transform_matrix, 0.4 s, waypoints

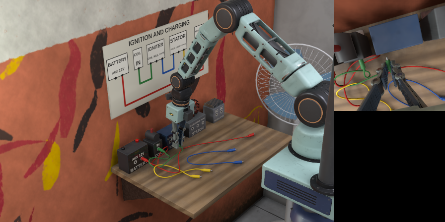R 593 -12 50, 14 0 -99, 1 -100 1, 10. Base. Camera -481 1093 986, 63 -62 -46, -72 -70 -5
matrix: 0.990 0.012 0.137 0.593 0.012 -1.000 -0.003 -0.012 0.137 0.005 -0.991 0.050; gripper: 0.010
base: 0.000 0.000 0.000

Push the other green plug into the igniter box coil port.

matrix: 0.989 0.009 0.148 0.619 0.009 -1.000 0.003 -0.012 0.148 -0.001 -0.989 0.050; gripper: 0.000
